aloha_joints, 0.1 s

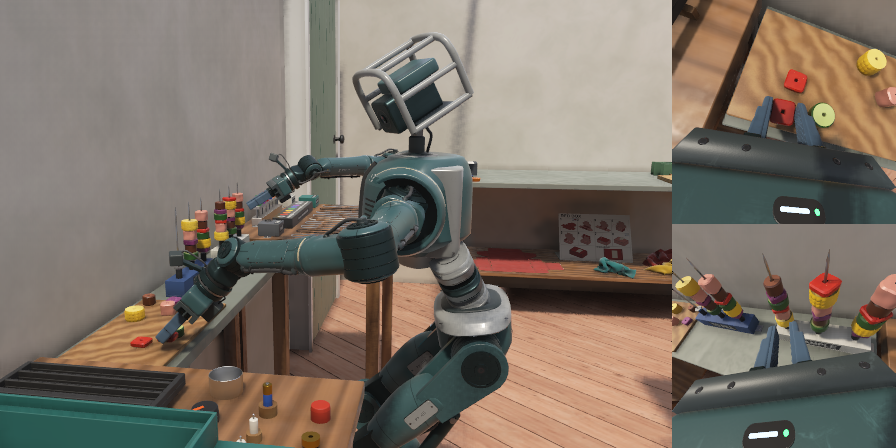R joints 102 80 -99 120 -111 35 28, 528 -281 950, 79 35 -50, 41 -91 -1, 16. L joints 110 88 -122 121 -131 48 55, 479 409 825, 69 7 -73, 10 -100 0, 32. Torso joints 259. Base. Camera -26 1418 1264, 17 -96 -21, -99 -17 0
[1.913, 1.540, -2.124, 2.106, -2.279, 0.841, 0.959, 0.29, 1.777, 1.403, -1.724, 2.099, -1.934, 0.610, 0.495, 0.15, 0.259, 0.000, 0.000, 0.000]

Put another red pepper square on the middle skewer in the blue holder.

[1.950, 1.500, -2.062, 2.144, -2.210, 0.940, 0.961, 0.27, 1.777, 1.403, -1.724, 2.098, -1.933, 0.610, 0.495, 0.15, 0.259, 0.000, 0.000, 0.000]
